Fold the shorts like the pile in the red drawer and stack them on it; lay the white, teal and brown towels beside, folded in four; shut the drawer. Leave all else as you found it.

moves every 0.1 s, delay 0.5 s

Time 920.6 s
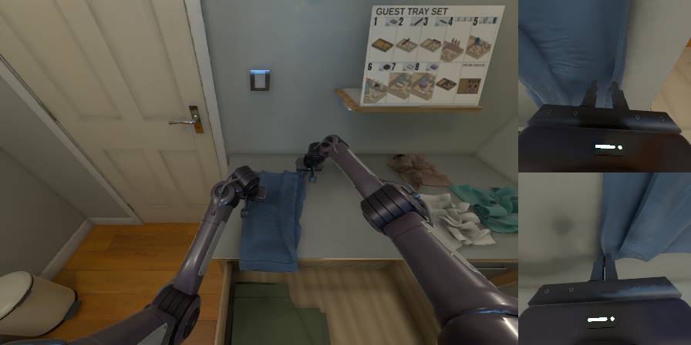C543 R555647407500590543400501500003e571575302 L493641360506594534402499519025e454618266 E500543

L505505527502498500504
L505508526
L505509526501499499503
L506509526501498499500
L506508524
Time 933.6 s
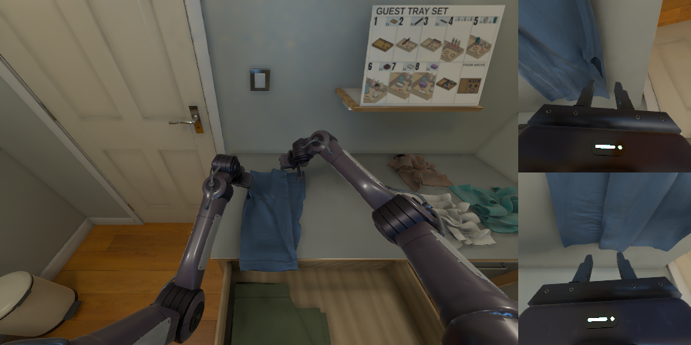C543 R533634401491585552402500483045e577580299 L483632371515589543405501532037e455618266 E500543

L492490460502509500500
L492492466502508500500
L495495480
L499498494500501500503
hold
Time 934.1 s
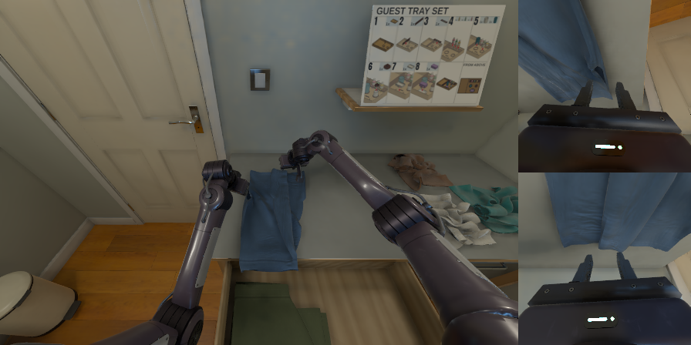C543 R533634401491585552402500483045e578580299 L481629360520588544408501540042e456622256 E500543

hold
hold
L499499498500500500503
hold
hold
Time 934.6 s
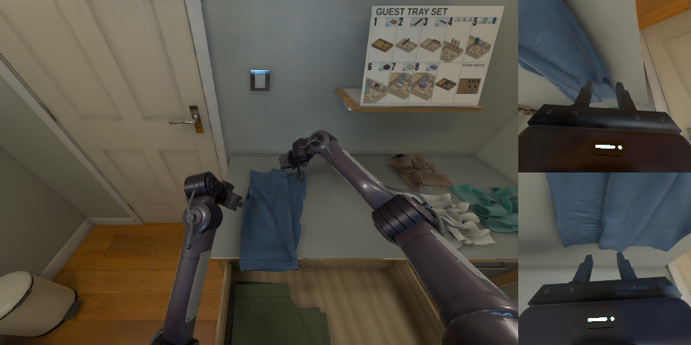C543 R533634401491585552402500483045e577580299 L478626347525586544413500550042e456625245 E500543

hold
hold
L500500499
L501500500
L501500500
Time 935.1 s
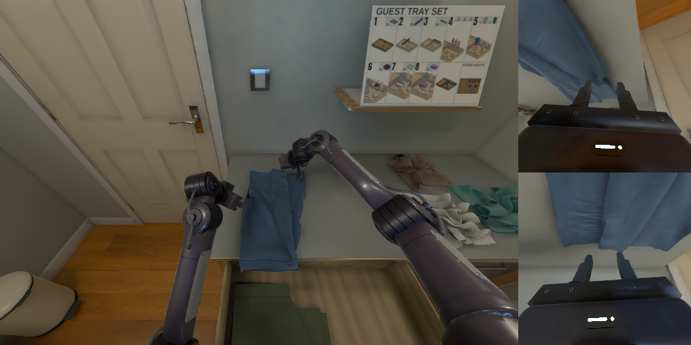C543 R533634401491585552402500483045e577580299 L478626346525586543413500550045e456625245 E500543

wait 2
R491502496498500500500
R482505492495501499500
R479506491493501499500
R480506491493501499500
R480506491493501499500
R480506492493501499500
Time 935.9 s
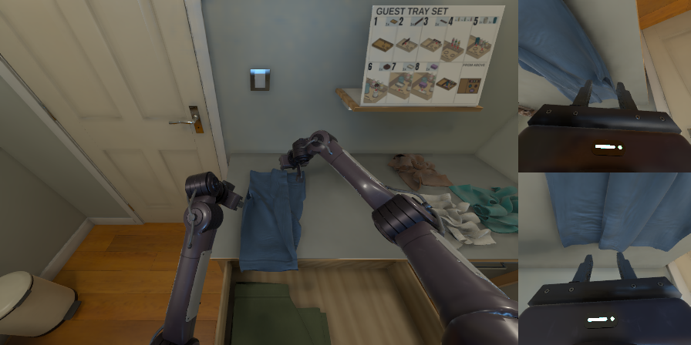C543 R533634401491585552402500483045e577580299 L478626347525586543413500550045e456625245 E500543

R480506492493501499500
R481505492494501499500
R488507493
R496508496499500499500
R500510497500500499500
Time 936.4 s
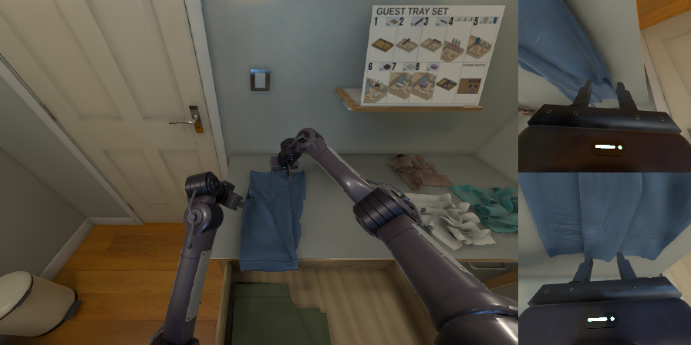C543 R522637397493591542401500484045e566578302 L478626347525586543413500550045e456625245 E500543

R499509498501501499500
R499509498
R499508499500500499500
R499509498
R499508498
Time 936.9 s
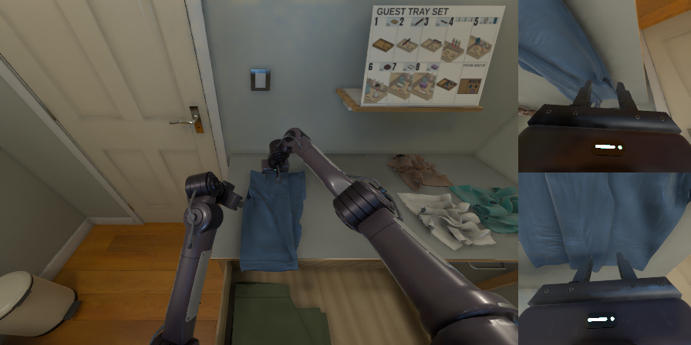C543 R515642395495594534401500485045e555574304 L478626347525586543413500550045e457625245 E500543

R500505498
hold
hold
R500500498500500500490
R500500498500500500490
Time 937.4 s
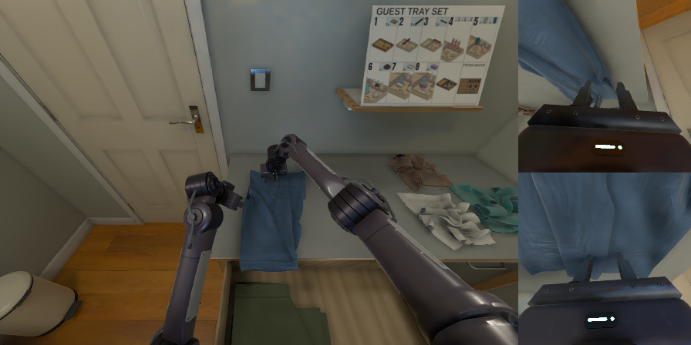C543 R514648395497594534401502486045e553576304 L478626347525586543413500550045e457625245 E500543

R500500497500500500490
hold
R500500498
R500500498500500500490
R500500498500500500490
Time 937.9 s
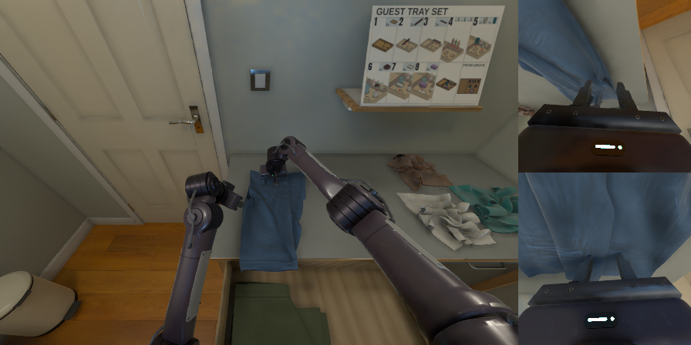C543 R514649395497594534401502486045e552576304 L478626347525586543413500550045e457625246 E500543

R500500498500500500490
hold
hold
R500500498500500500495
hold
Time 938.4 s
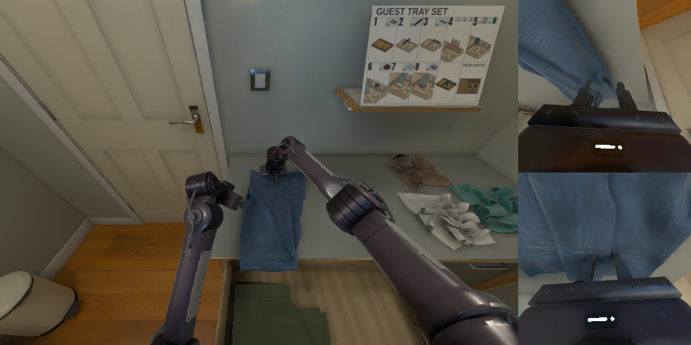C543 R514649395498594534401503486035e552576304 L478626347525586543413500550045e457625246 E500543

hold
hold
R501500498500501501490
R501500498500501501490
R501500497500500500495
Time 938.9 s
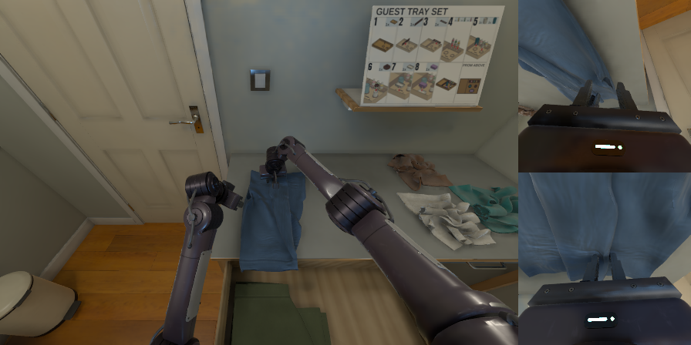C543 R514649395498594534401503486021e551576304 L478626347525586543413500550045e457625246 E500543

R501500497500500500495
hold
R501500498500500500500
hold
hold
hold
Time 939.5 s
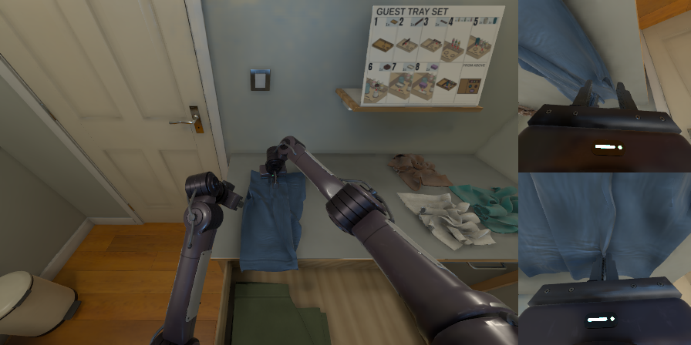C543 R514649395498594534401503487004e552576304 L478626347525586543413500550045e457625246 E500543

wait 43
R502495497500500501500
R503490497
R504488497499499502500
R504487497
R506487497500501501500
R508487498
R511487498500501500500
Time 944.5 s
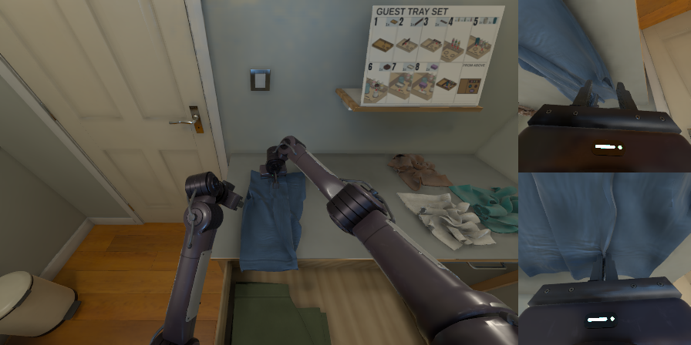C543 R514648395497594534401502486003e553576304 L478626347525586543413500550045e457625245 E500543

R511487498500501500500
R510487498500502500500
R510488498
R511490498500501499500
R513494498500502498500
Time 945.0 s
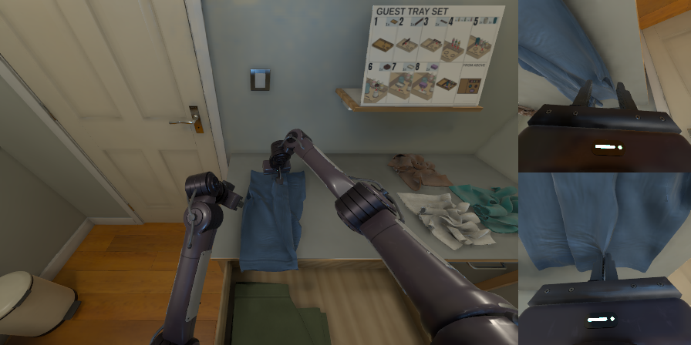C543 R517642394495594534401500487003e557575304 L478626347525586543413500550045e457625245 E500543

R513495497500502498500
R512495497500502499500
R512496498500502499500
R512496498500502498500
R512495498
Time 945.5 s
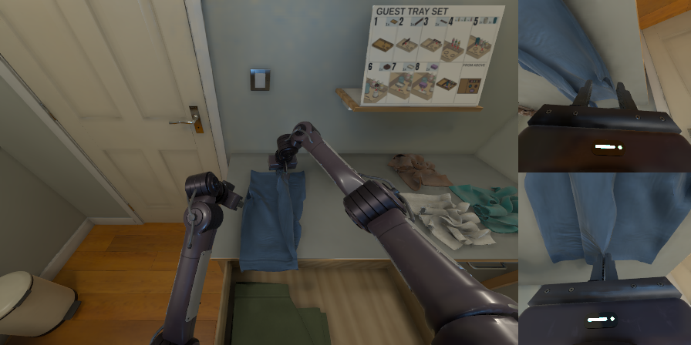C543 R523636394497594534401500489003e561574304 L478626347525586543413500550045e457625245 E500543

R512495498501501498500e506495501
R513499497500502498500
R513503497500502498500
R513505497500502497500
R513505497500502497500
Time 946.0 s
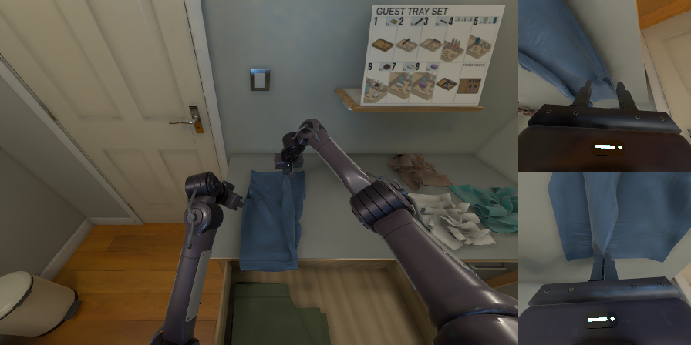C543 R530634394501594534400503493003e565574304 L478626347525586543413500550045e456625245 E500543

R513505498500502497500
R513505498500503497500
R513504497501503497500
R513504497501502498500
R511506498500502498500
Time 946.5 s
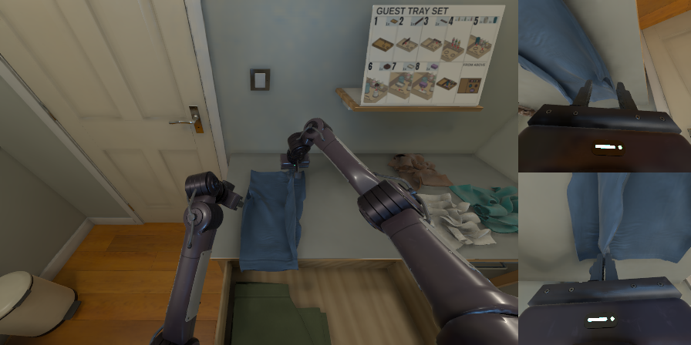C543 R537634394506594534400508496003e569574303 L478626347525586543413500550045e456625246 E500543

R508508498500502497500
R507509497
R507508497500501498500
R508508498500502498500
R507508498500502498500
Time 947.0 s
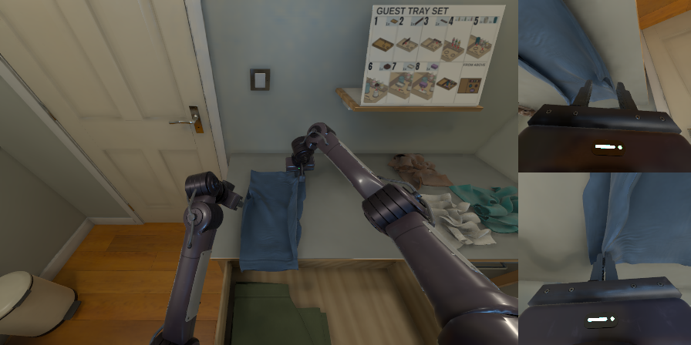C543 R545637393512593534401512501003e572575302 L478626347525586543413500550045e456625245 E500543

R508508497500502498500
R507508497500502498500
R504505498
hold
hold
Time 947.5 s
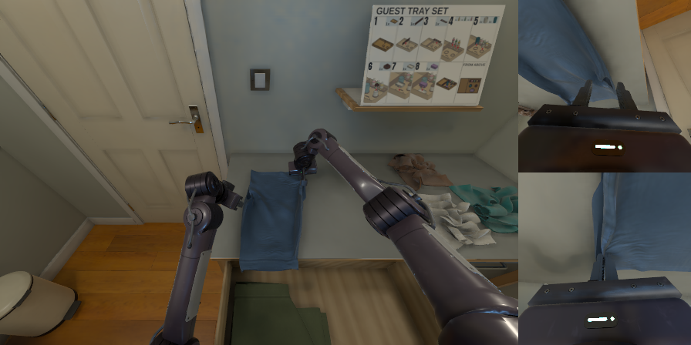C543 R549642393517593534401517504003e572577301 L478626347525586543413500550045e456625246 E500543

hold
R500500499501500499500
R500501499501500499521
R500501499
hold
hold
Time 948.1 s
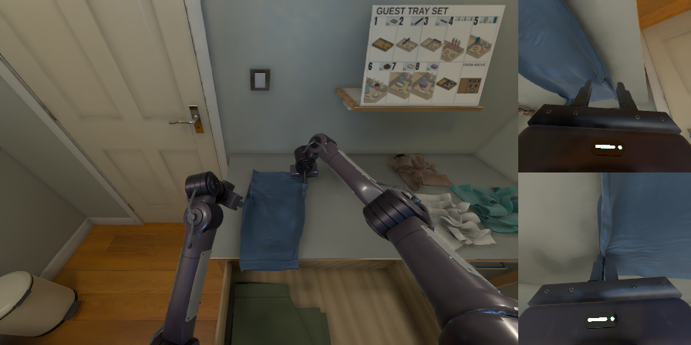C543 R552646392520592533402519507004e573578301 L478626347525586543413500550045e456625246 E500543

hold
hold
R500498499500500500504
R504497499500499501500
R507495498500499503505
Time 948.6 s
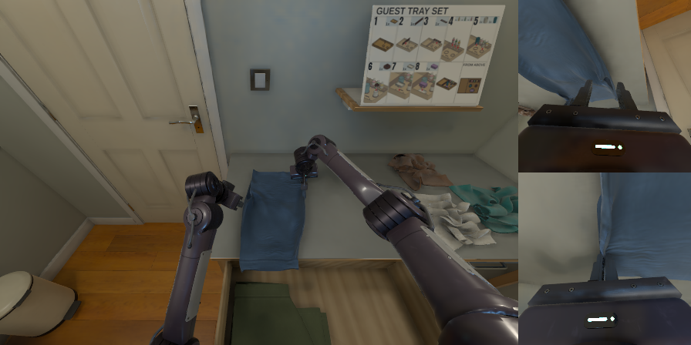C543 R552647393521592534402520507009e573579301 L478626347525586543413500550045e456625246 E500543

R509495498500499504500
R509494498501498505505
R506488495501495506500
R503482492501492508506
R502479491502491509500
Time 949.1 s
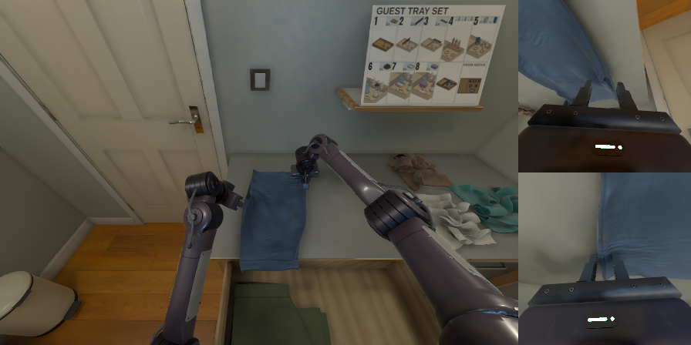C543 R554646393520592534402519506033e573578301 L478626347525586543413500550045e457625245 E500543

R501480490502491508500
R498485484502489505500
R494491476502487502500
R493492472502487501500
R493492472502487501503
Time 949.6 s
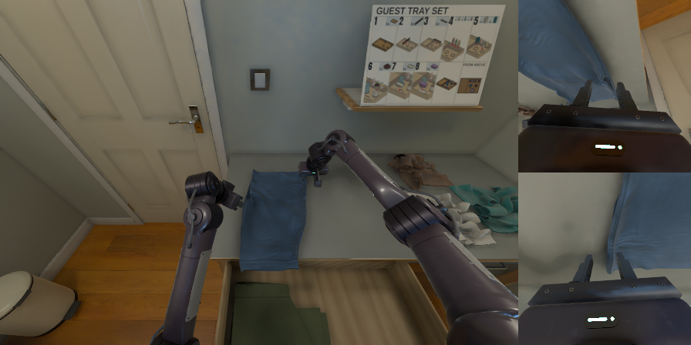C543 R557640391505593536400506497045e583579297 L478626347525586543413500550045e456625245 E500543

R493492473503487501500e522497484
R493493473503487501504e525488485
R493493472502486501500
R493493472502486501505e518494485
R493493472502487501500e517494484
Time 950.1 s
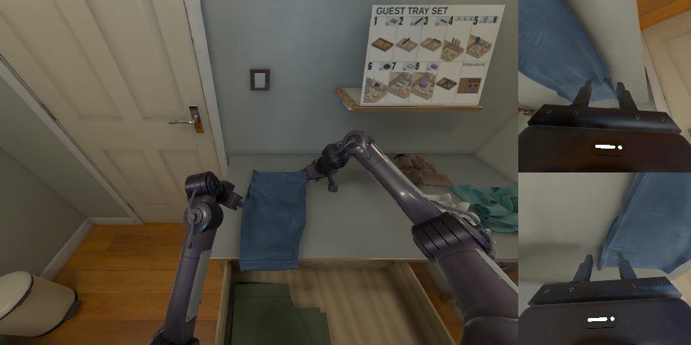C543 R555633380490591539403500474045e595582289 L478626347525586543413500550045e456625246 E500543

R493493474502488501500
R495495484501492501500
hold
hold
hold
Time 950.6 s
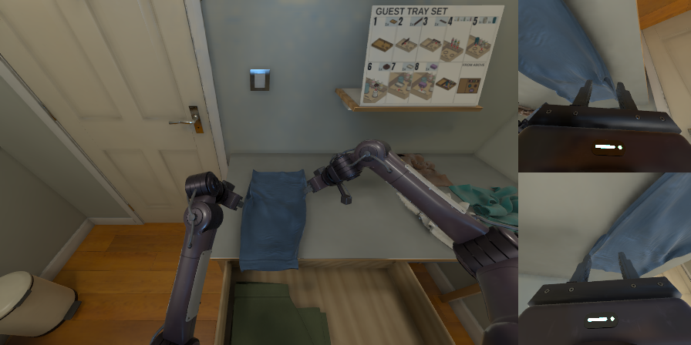C543 R552630365478589540413501450050e608579279 L478626347525587543413500550045e456625246 E500543

hold
hold
Le498500504
Le495500506
Le493500507
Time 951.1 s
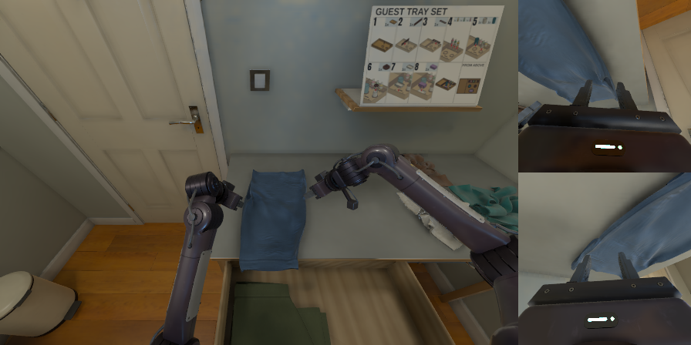C543 R550629359473588538418500442050e613578275 L478626347525587543413500550045e456625246 E500543

Le493499507
hold
hold
hold
B495499500
B482498499
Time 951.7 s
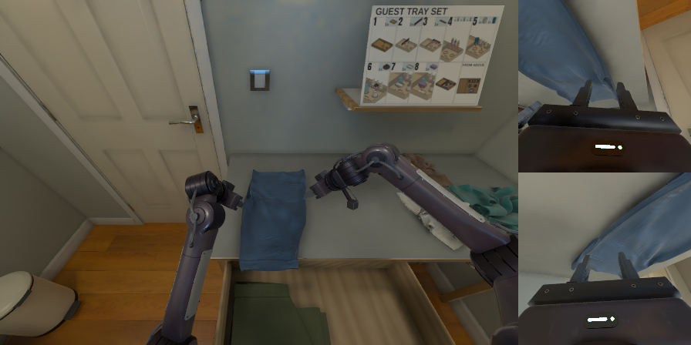C543 R550629359473588538418500442050e613578275 L478626347525586543413500550045e454625247 E500543

B467497499
B455496499
B449495499
B451495498
B460496498
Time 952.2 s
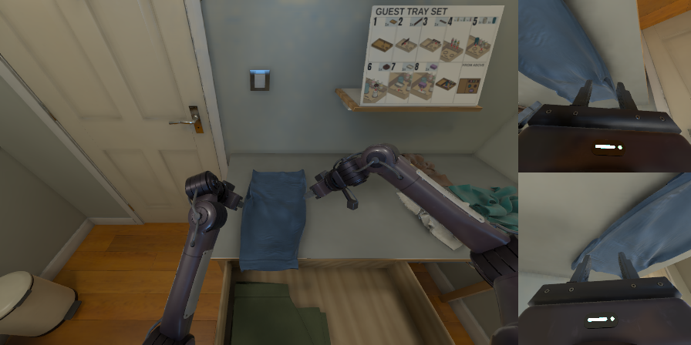C543 R550629359473588538418500442050e613578274 L478627347525587543413500550045e453625247 E500543

B475497499
hold
hold
hold
hold
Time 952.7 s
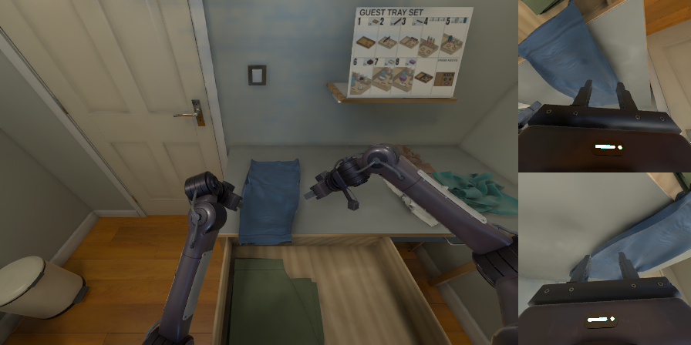C543 R550628360473588539418501442050e613578276 L478626347525586544413500550045e453625249 E500543

hold
hold
hold
hold
hold
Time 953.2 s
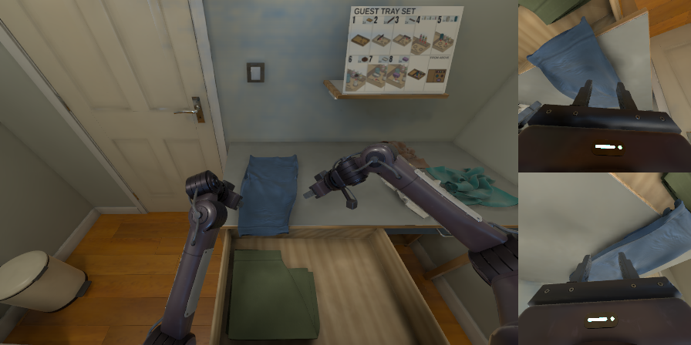C543 R550629360473589538418500442050e612578274 L478627347525587543413500550045e453624247 E500543

hold
R499498498
R499494498e499496501 L499494498e501495501
R499487499e499488502 L499487499e501487502
R499480499e499482502 L499480499e501481503
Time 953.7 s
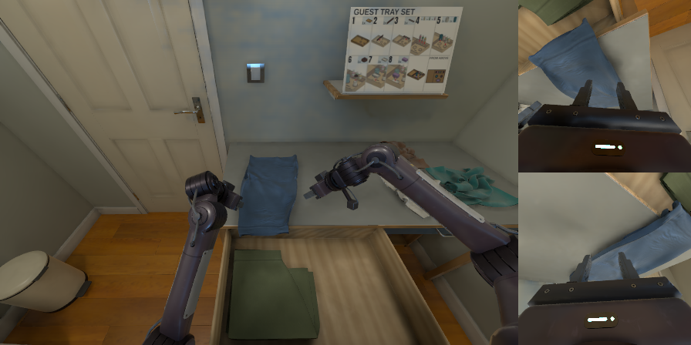C543 R550629360473588538418500442050e612578275 L478626347525587543413500550045e453625248 E500543

R499475499e498479502 L499475499e500479504
R499473499e498479503 L499474499e500478505
R499477499e498480502 L499478499e501479502
R499480499e499480501 L500480499e502479501
R500480499e499480501 L500480499e502479501
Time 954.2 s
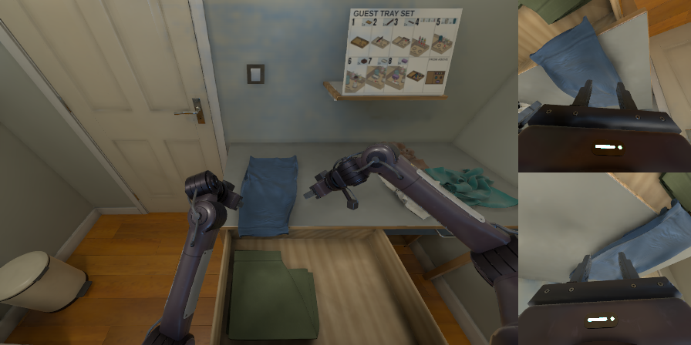C543 R550628359473588538418500442050e613578275 L478626347525586544413500550045e453625248 E500543

R500479499e499480501 L499480499e502479501
R499480498e499481501 L499480498e502479501
R499483498e499481501 L499483498e503480499
R499489499e499486501 L499489499e504484498
hold
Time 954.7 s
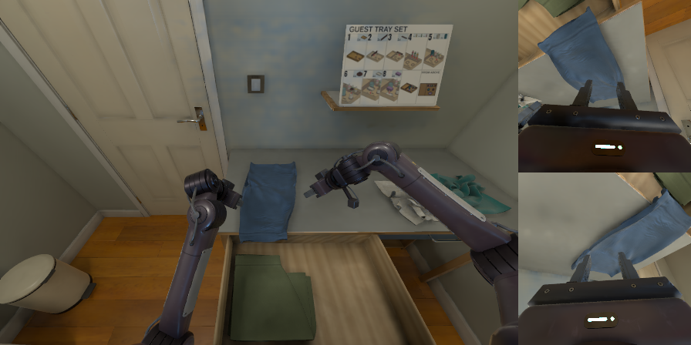C543 R550627359473588538418500442050e612578275 L478625347525586543413500550045e452625249 E500543

hold
hold
hold
hold
R495503491504496496500 L498504494504504504500
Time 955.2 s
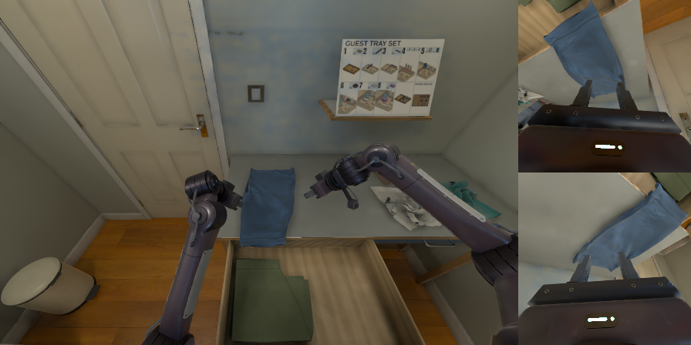C543 R551629359473588538418500442050e613578275 L478626347525587543413500550045e453625248 E500543

R491508485508492492500 L498510489507508509500
R490509482510491490500 L498511487509510510500
R490509482510491490500 L498510488509510510503
R490510482509491491500 L499511488508510510500
R490510483509491491500 L499511489508510511500
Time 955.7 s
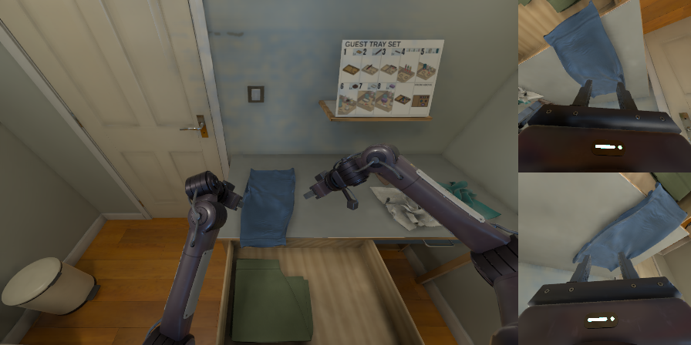C543 R550629359473588538418500442050e613578275 L478626347525587543413500550045e453625248 E500543

R489509484509491490500 L499510489509510510500
R489509483509491490503 L499510488509510510504
R489509483509491491500 L499510487509509510500
R490509483509491491500 L499511488509509510500
R490509483509490490500 L500510489508510510500
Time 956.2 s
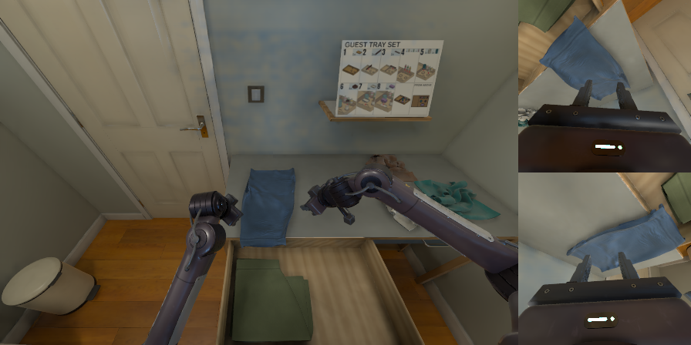C543 R546634351481585549431524432050e616580269 L478633341518583553426476563045e444627236 E500543

R489509483510490490500 L500510488508510510503e467489500
R488509483510491491500 L500510488508510510500e467487504
R489509482509491491500 L501510488508510510500e469486508
R489508483509491491500 L500510488509509510500e475487509
R489507484510491491500 L500510488508509510500e481489506
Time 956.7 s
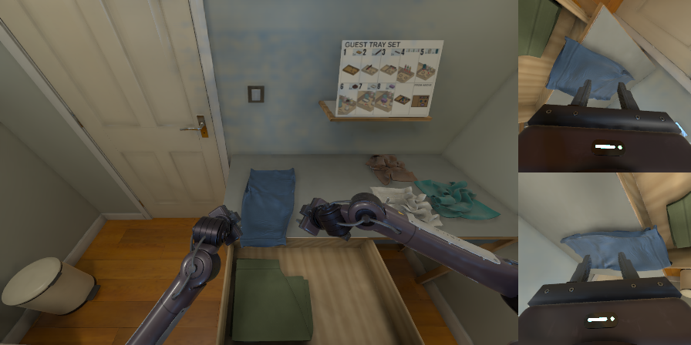C543 R540640342486578561450548427051e618582263 L478639335512576564446452568049e425624229 E500543

R490507485510491491500 L500510488508509510500e486491503
R490508484510491491503 L501510488508510510503e489493500
R490508484510491491500 L500510488508510510500e491495498
R490509484510491491500 L501510488509509509500e493496497
R492512488509495493500 L503513490508506506500
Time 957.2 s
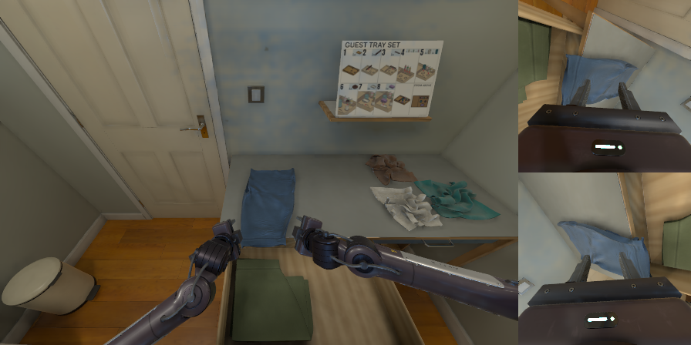C543 R534646333487569571474567430053e620582259 L478645329511567573470432567052e407617232 E500543

R494515493508499497500 L505516493507502503500
R494517495508500500500 L507518495507500500500
R494517495508500500500 L507518495508500499500
R493517495508500500500 L506517495508500500500
R493517495508501500500e484522489 L507517495507500500500
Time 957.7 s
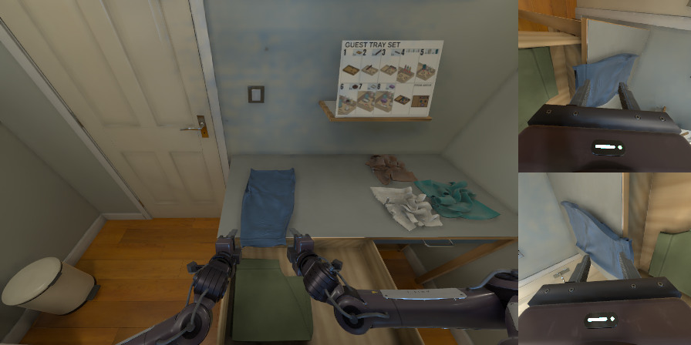C543 R529651324484558580498581441056e614589264 L478651323513557581496419558055e401613232 E500543

R493517495507501500500e485522483 L506517495507500500500
R494517495507500500500e487520483 L506517495507500500500
R496510496e492512490 L504511496
R499503498 L502503498501500500500
hold
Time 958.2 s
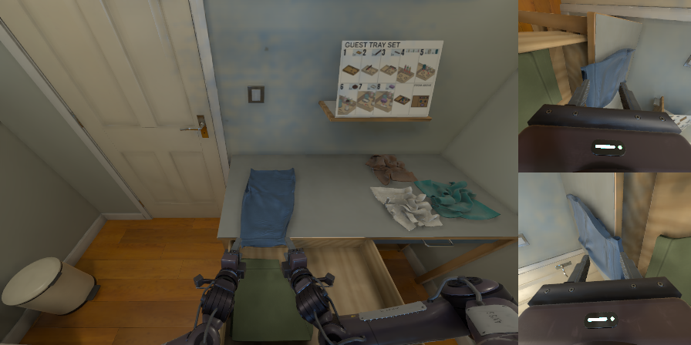C543 R525661321485545588501589454056e604601264 L482661320513545588500411546055e405616229 E500543

hold
hold
hold
R500505502e498503495 L499505502500500500503
R500511504501500500503e497506491 L499512505
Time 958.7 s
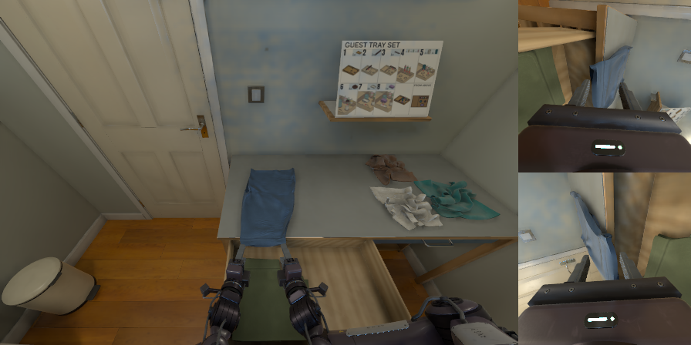C543 R523667319485537592501593463056e599609258 L484667319513537592500407537055e410619228 E500543

R500514504e495505494 L500514506
R500514505500500500505 L500514505500500500505
R501514505 L500513505
R500513505 L500512505
R500507507 L500507507
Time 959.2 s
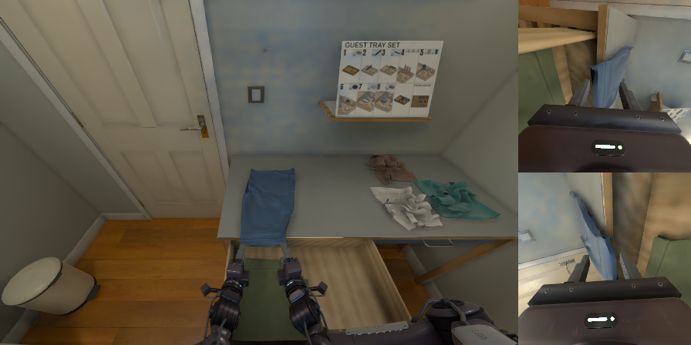C543 R523669320485537592501593463056e599609257 L484669320513537592500407538055e410619228 E500543

R500501509 L500501509
R500498510 L500499510
R500499510 L500499510
R500499510 L500499510
R499498510 L499499510
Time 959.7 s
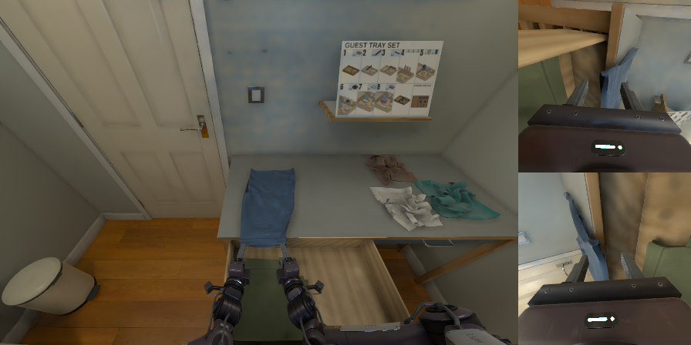C543 R523677324485537592501593463061e596612255 L484677323513537592500407538060e414621230 E500543

R499498510 L499499510
R500499510 L499499510
R500499509 L500499510
R500499509 L501499508
L500499504
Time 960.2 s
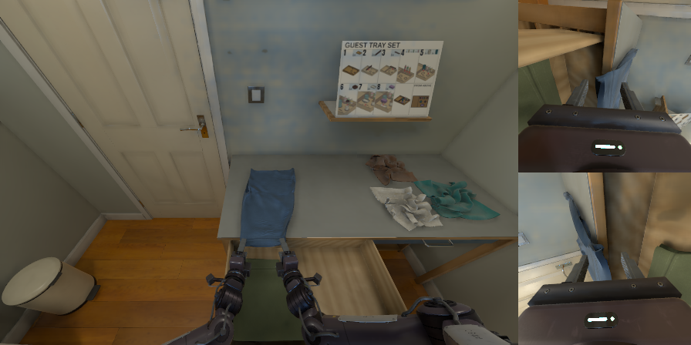C543 R523677330485537592501593463061e595611257 L485677329513537592499407538060e415621233 E500543

R500499501
hold
hold
L500501502
L500502504
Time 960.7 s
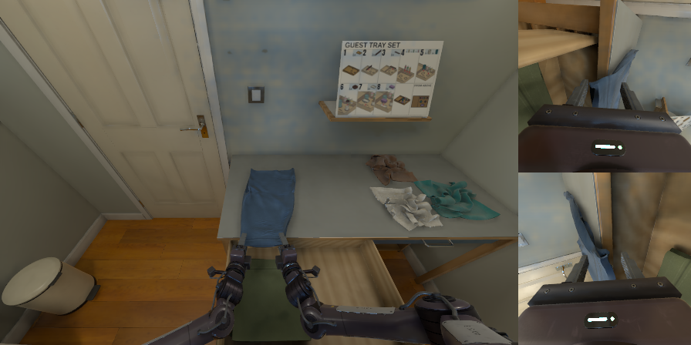C543 R523677335485537592501593463061e595611259 L484677335513537592500407538060e416621236 E500543

L501503505501499500500
R500499499500500501489 L501503504501499500489
R500499499 L500500501
R499499500500500500478 L500497498500500500478
L499497496
R500499500500500500467 L499497496500500500467
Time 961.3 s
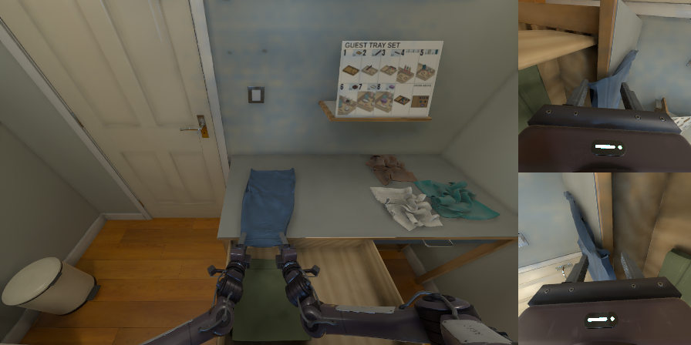C543 R523677335485537592501593463061e595611259 L484677336513537592500407538060e416622237 E500543

R500500500 L500497497
L500497497
hold
hold
R500499499500501500490 L500499499500500500490
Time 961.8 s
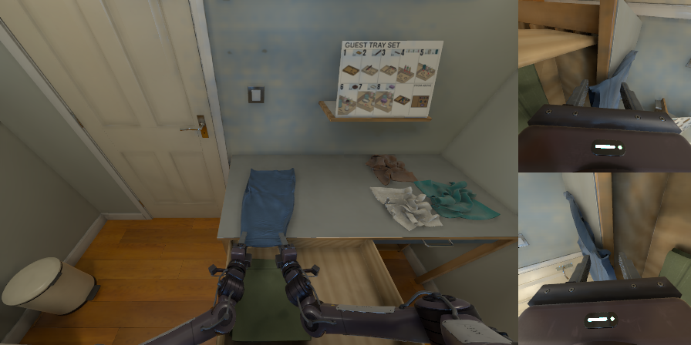C543 R523677336485537592500593463046e595611259 L484678336512537592499407537053e417622237 E500543

R500499499500501500490 L500499499500500500490
R500499499500500500494 L499499499500500500494
hold
hold
R499500499500500500494 L500500499500500500493
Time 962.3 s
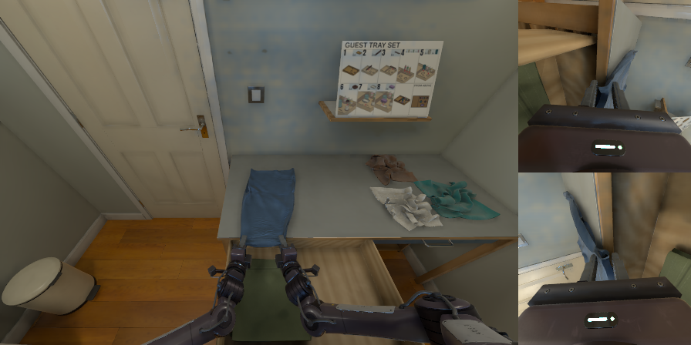C543 R523677336485537592500593463028e595611260 L484677336512537592499407537027e417622236 E500543

R499499499500500500494 L500500498500500500493
L500500498499500500495
R500501498 L500500499499500500495
L500500499500500500495
hold
